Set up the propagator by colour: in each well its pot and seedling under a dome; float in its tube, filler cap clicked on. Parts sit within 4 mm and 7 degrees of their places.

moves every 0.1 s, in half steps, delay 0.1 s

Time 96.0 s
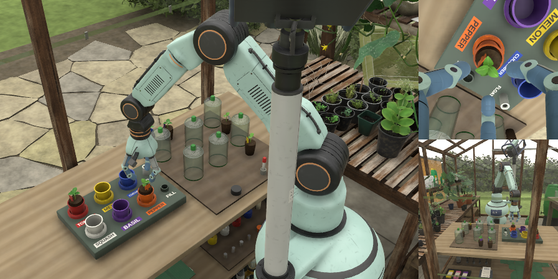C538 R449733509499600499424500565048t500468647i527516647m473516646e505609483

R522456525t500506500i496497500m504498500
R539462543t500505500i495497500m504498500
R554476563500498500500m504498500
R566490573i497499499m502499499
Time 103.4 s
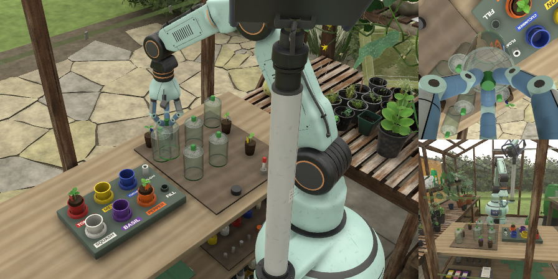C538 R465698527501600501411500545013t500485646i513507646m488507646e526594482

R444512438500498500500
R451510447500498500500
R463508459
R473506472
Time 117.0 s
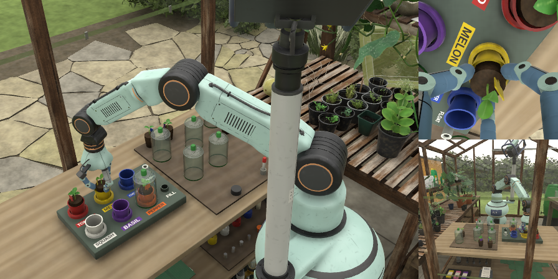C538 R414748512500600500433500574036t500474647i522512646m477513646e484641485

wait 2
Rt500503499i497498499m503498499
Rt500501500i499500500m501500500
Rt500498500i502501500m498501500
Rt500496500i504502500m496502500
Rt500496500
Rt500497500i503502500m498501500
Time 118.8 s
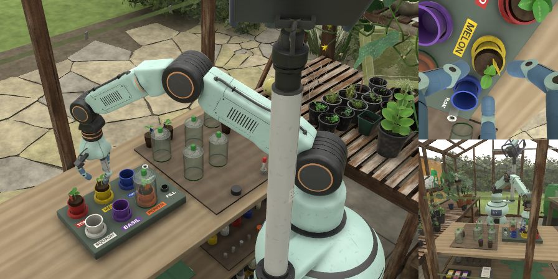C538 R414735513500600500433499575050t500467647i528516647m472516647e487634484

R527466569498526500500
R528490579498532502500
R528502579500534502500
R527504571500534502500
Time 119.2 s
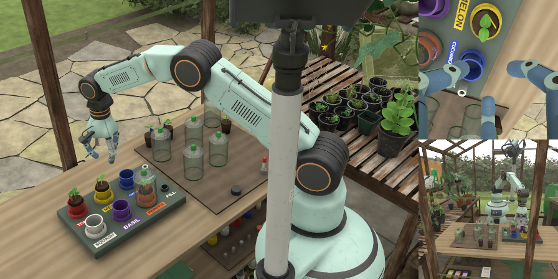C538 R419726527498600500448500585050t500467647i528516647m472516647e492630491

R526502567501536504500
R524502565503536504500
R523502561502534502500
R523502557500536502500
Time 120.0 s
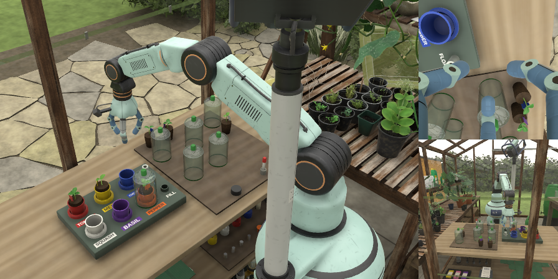C538 R430727555495600502499498600050t500467647i528516647m472516647e498634504

R523502561503534504500
R524502563502536502500
R524504565502534502500
R527510571504534501500
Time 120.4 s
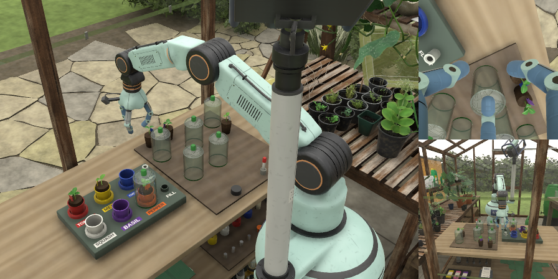C538 R436727568494600505526497596050t500467647i528516647m472516647e500638510

R527516575504532501500
R527526573502530502500
R521538560502522500500
R514544540502512500500
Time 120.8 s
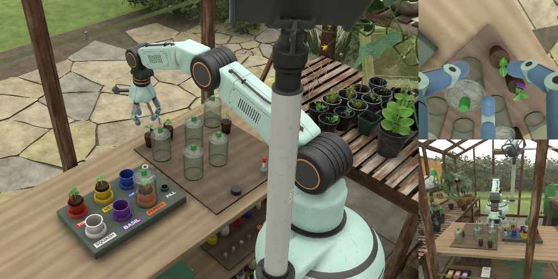C538 R442731584495600508549496587050t500467647i528516647m472516647e503649518

R510542523502506500500
R503534508
R500518502
hold
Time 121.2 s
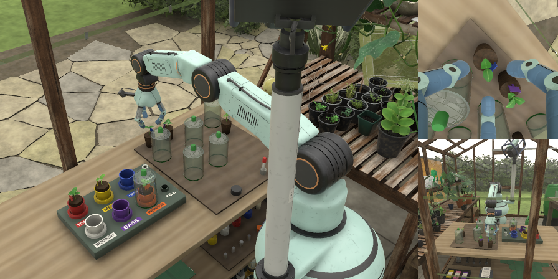C538 R444740590496600509555495584050t500467647i528516647m472516647e503659521

R500500500
hold
R498502500
R498512500
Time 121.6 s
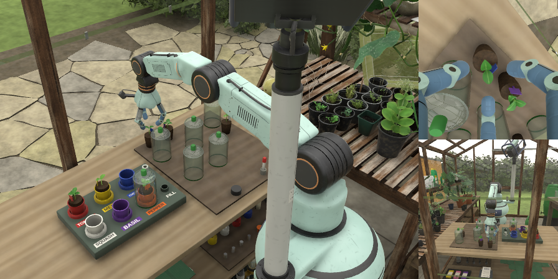C538 R444741590496599509555495584050t500467647i528516647m472516647e503659521

R498526500
R498540500
R500546500500500502500
R500548500
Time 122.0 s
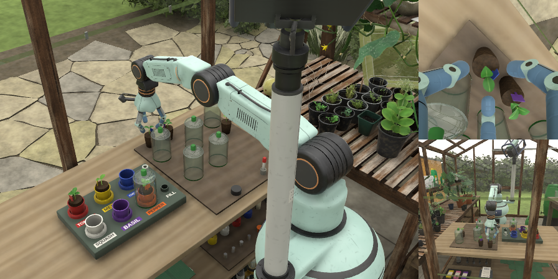C538 R444746590496599509555495584050t500467647i528516647m472516647e502663521

R500544500
R500536500
R500524500
R500512500
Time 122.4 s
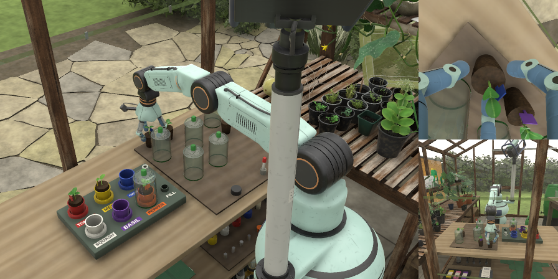C538 R444755590495599509555495584050t500467647i528516647m472516647e502669522

hold
hold
Rt500505500i495497500m504497500
hold
Rt500505500i495497500m504498500
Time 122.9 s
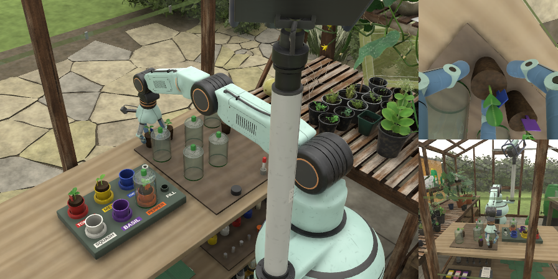C538 R444757590495599509555495584048t500468647i528516647m472516647e502670522

Rt500505500i495497500m505498500
Rt500505500i495497500m505498500
Rt500501499i498499499m501499499
Rt500504498i494497497m505497497
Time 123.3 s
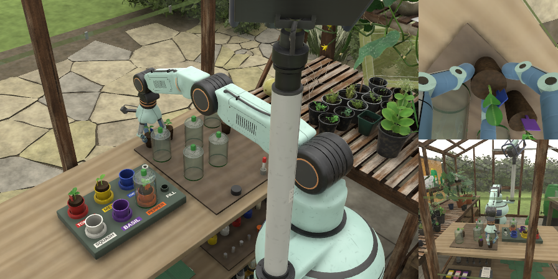C538 R444757590495599509555495584038t500474647i523513648m476514647e502670522

Rt500506497i492496496m508496496
Rt500506498m508496497
hold
hold
R500478500
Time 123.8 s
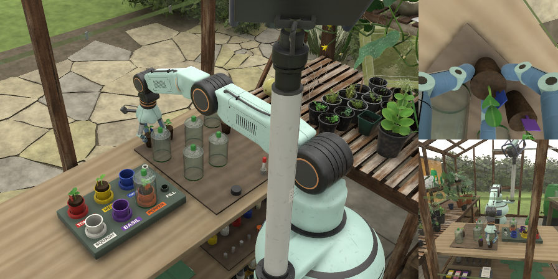C538 R444757590495599509555495584036t500474646i522513646m477513646e502670522

R500454500
R499430496
R499414490
R494406475500498498500
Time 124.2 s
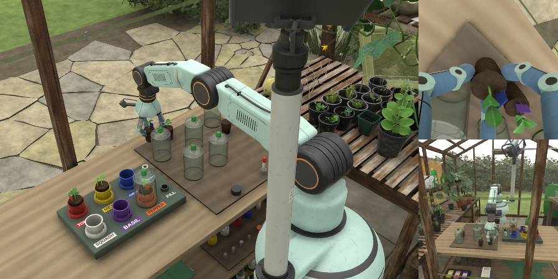C538 R444748590495599510555495584036t500474646i522513646m477513646e502663521

R491406457500496498500
R488422435500494500500
R485442417498490500500
R481476404498488500500
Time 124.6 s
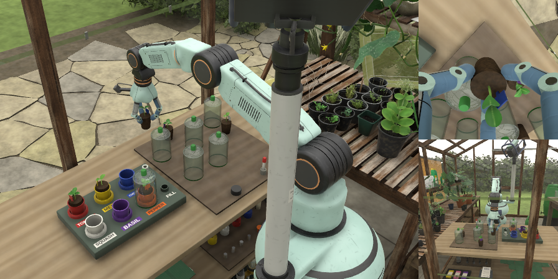C538 R442728581495599510552494585036t500474646i522513646m477513646e503642515

R478500396500486500500
R480516392500484498500
R480520394500484498500
R481522398498486500500
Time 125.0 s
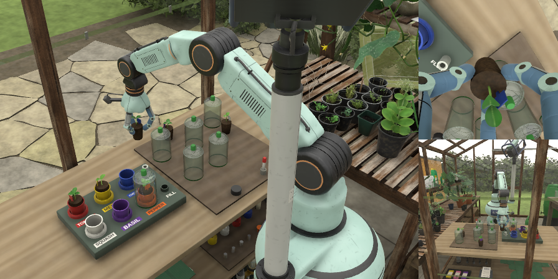C538 R437727559494599509543494590036t500474646i522513646m477513646e502628503

R481522404498488500500
R485522415498490500500
R487518429500492500500
R490514447500494500500
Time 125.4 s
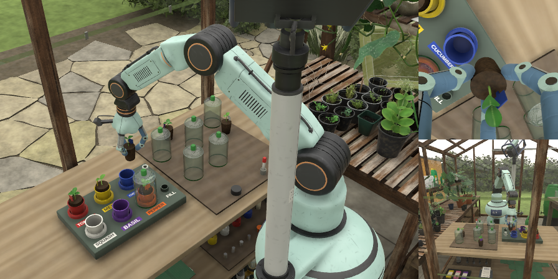C538 R433732538493599508534495594036t500474646i522513646m477513646e499622494

R492508463
R495504481
R499502494498500500500i494495498m507497498
hold
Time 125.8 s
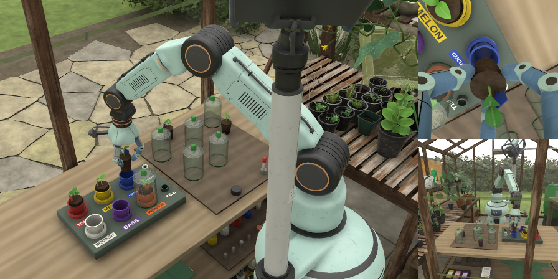C538 R431734529493599508532494595036t500474646i522513646m477513646e498621490

hold
R498512500
R498526498
R498534498
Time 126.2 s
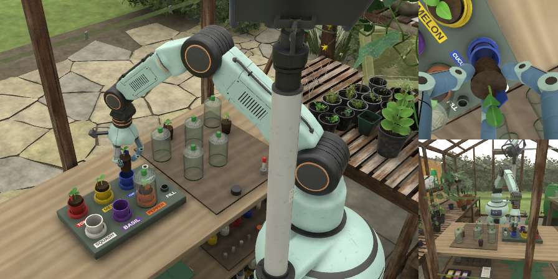C538 R431735529493599508532495595036t500474646i523512647m477513646e497622490

R500536500
R500536500
R500532500
R500524500
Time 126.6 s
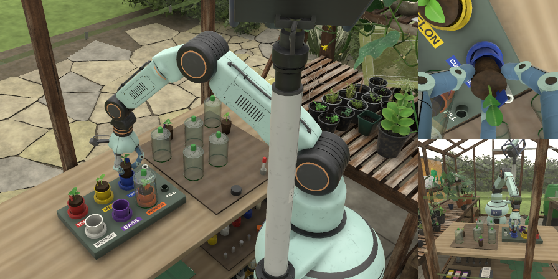C538 R431743528493599507532495595036t500474646i523512647m477513646e495626492

R500518500
R500510500i492497497m506496498
R500502500
hold
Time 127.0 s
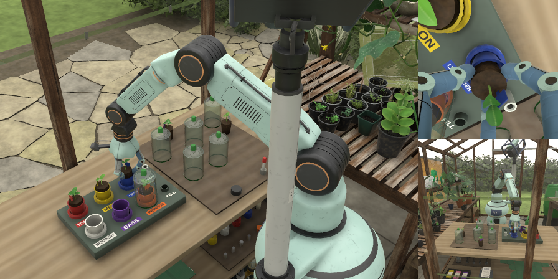C538 R431747528493599508532495595036t500474646i522512647m477513646e494629492

hold
Rt500502499i497498499m504498499
Rt500499500i500499500m501500500
Rt500498500i502501500m498501500
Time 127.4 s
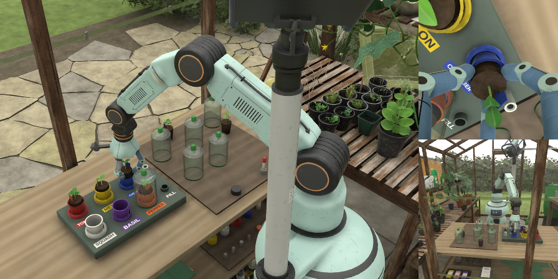C538 R431747528493599508531495595037t500474646i522513646m476513647e494629492

Rt500496500i504502500m496502500
hold
Ri503502500m498501500
hold
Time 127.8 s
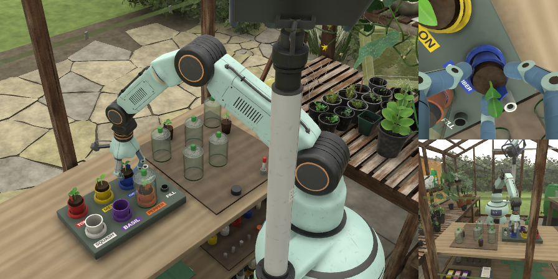C538 R431747528493599508531495595045t500470646i526515647m473515647e494629492

Rt500499500m500501500
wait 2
R500480500t500498500i502501500m499501500
R500458500
R500434500
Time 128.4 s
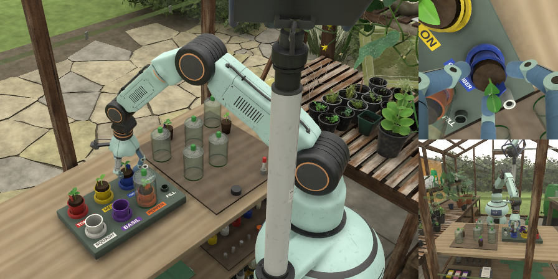C538 R431744528493599508532495595048t500468646i528516647m472516647e494628492

R503422504500498498500
R510424529500494498500
R521438556500490498500
R530464578500482498500
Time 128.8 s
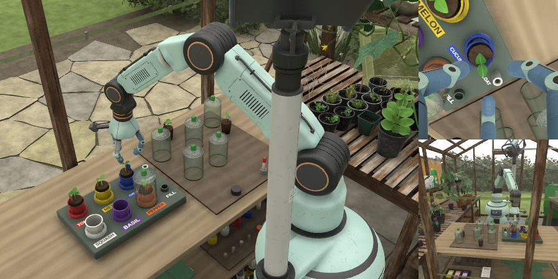C538 R433728533493599508528495596050t500467646i529516647m472516647e499620491

R534486592501474496500
R537496598501470496500
R537498598501468496500
R537496598503466495500
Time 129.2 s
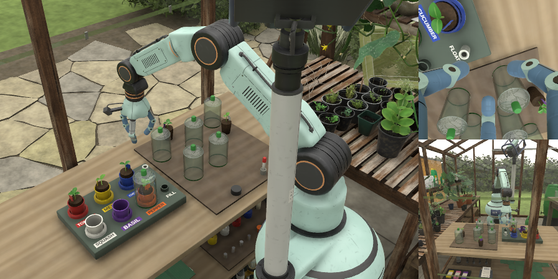C538 R441725553494600506508494599050t500467646i529516647m472516647e504621499

R536496594503464495500
R537496596504464497500
R537498596504464497500
R537506596506466497500
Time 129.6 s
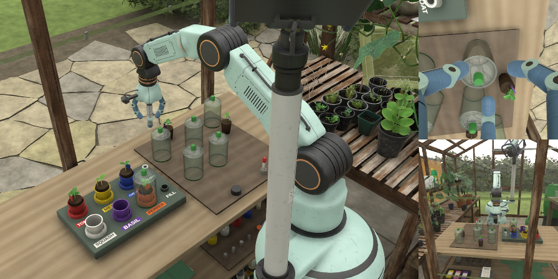C538 R449724574495600507482492598050t500467646i529516647m472516647e507628510

R537516596506468497500
R534532588504474497500
R528544577504480497500
R521550560504486499500
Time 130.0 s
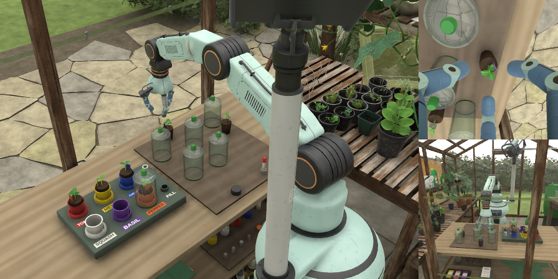C538 R457728594495600508460491591050t500467646i529516647m472516647e510641521

R516550542502492500500
R510544523
R503536510
R500520502
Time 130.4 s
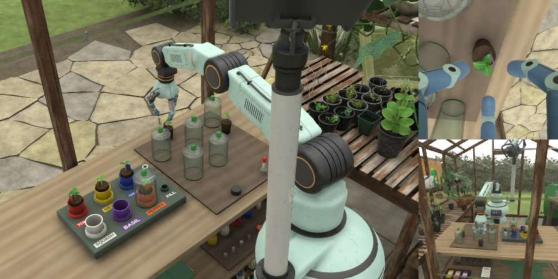C538 R460738602496600509455490589050t500467646i529516647m472516647e511655527

hold
hold
R500500500500498500500
hold
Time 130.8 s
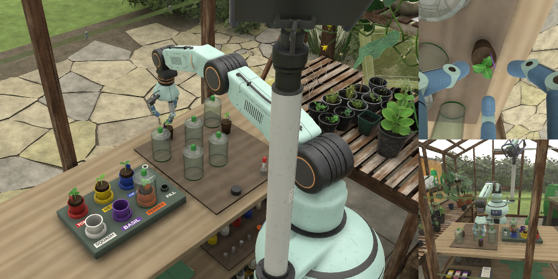C538 R460740602495599509455490589050t500467646i529516647m472516647e511657527

R500508498
R502518498
R502532498
R502544500
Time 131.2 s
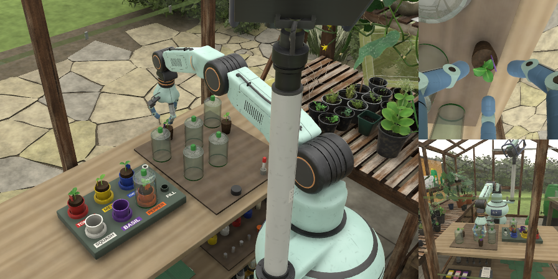C538 R460743601495599509455490589050t500467646i529516647m472516647e511657527

R500548500
R500546500
R500540500
R500530500
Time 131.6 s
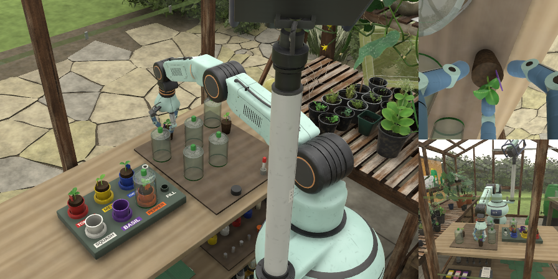C538 R460753601496600509455490589050t500467646i529516647m472516647e510663528

R500518500
hold
hold
hold
Rt500504500i495498500m505497500
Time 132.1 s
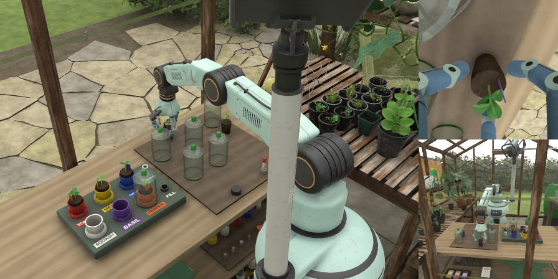C538 R460756601495599509455490589050t500467646i529516647m472516647e510666528

hold
Rt500504500i495497500
Rt500504500i496497500m505497500
Rt500504500i496497500m505497500
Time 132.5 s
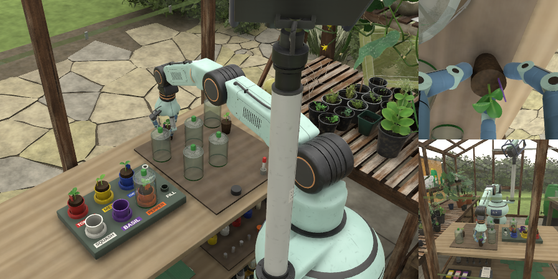C538 R460756601495599509455490589041t500471646i524514647m476514647e510666528

Rt500504501i499500500m501500500
Rt500502499i495498498m504497498
Rt500505498i492495496m508495496
hold
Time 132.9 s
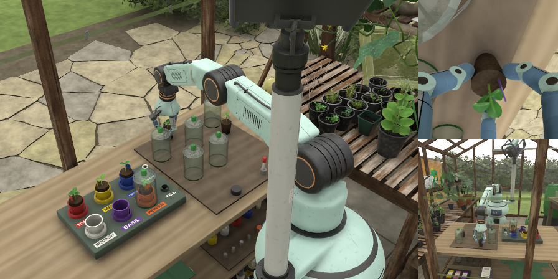C538 R460756601495599509455490589038t500473647i523514647m477513647e510666528

Ri493496497
hold
hold
R500480500
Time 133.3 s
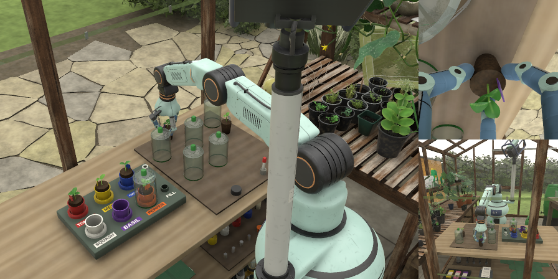C538 R460756601495599509455490589036t500473647i522513646m478512646e510666528

R500456498
R497432490
R495418483500498500500
R492404471500496500500
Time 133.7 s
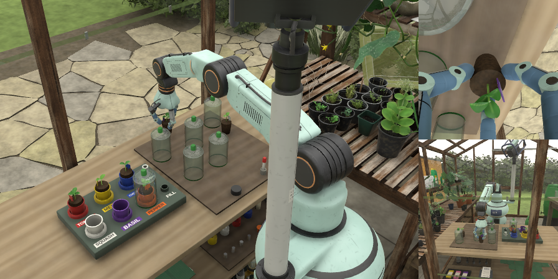C538 R460745600495599509454490588036t500473647i522513646m478512646e510659527

R490404459500496500500
R486404449500494500500
R485408444500492500500
R484420434498490498500
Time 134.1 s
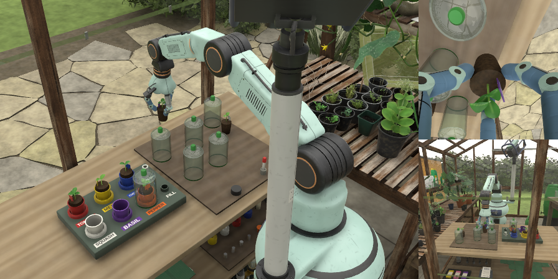C538 R457724590494599510451489586036t500473647i522513646m478512646e511638520

R478436420498488498500
R474462409500484500500
R473482399500482500500
R474494395498480498500
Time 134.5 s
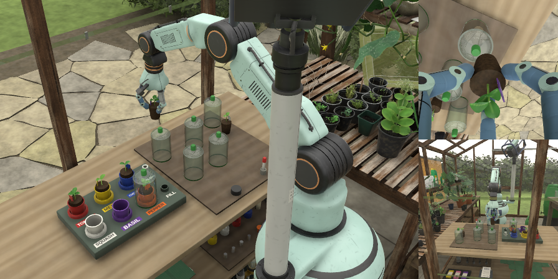C538 R452713572494599509442489581036t500473647i522513646m478512646e512622509

R472498395498478500500
R472502395498478500500
R474504395498478500500
R472506395498478500500t500505498i494497498m507497498
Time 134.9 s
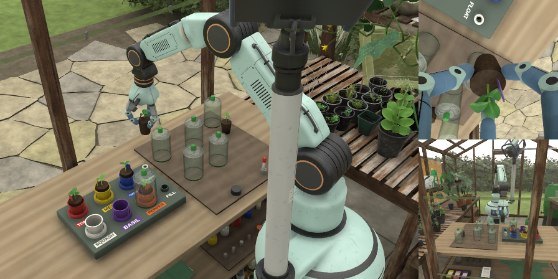C538 R446713549493599508430489570036t500473647i522513646m478512646e511612497

R472508397500478500500
R472512397500478500500
R472512397498478500500
R472514397498480498500
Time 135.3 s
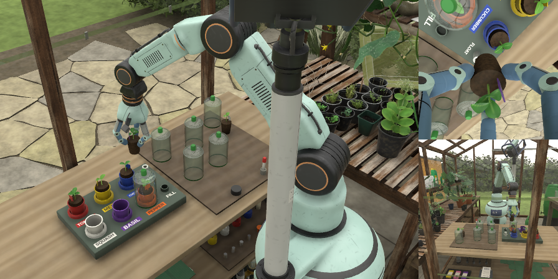C538 R440715526491599507419489557036t500473646i522513646m478513647e509607486

R474522397500482498500
R478538408500486500500
R480550422498490502500
R483554440498492500500
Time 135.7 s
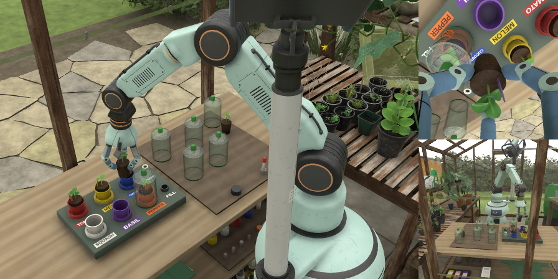C538 R434722504491599506412489547036t500473646i522513646m478513647e505607478

R487552453498494500500
R491540465498496500500
R494530475500498500500
R496516486
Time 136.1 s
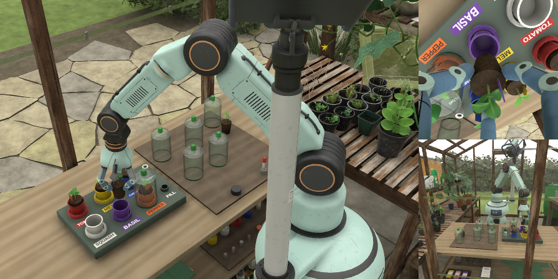C538 R431732495491599505410490543036t500473646i522513646m478513647e499611475

hold
hold
hold
R504512499
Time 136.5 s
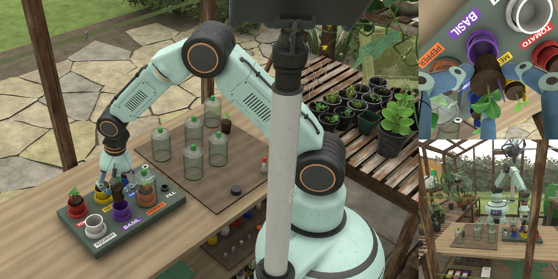C538 R431733494491599505410490543036t500473646i522513646m478513647e498612474

R506526499498498498500
R504536499
R502540500500500500500
R502540500
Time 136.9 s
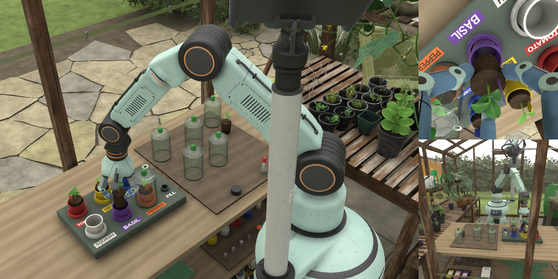C538 R432739493491600504410491542036t500473646i522513646m478513647e496615475

R500534500
R500528500
R500520500
hold
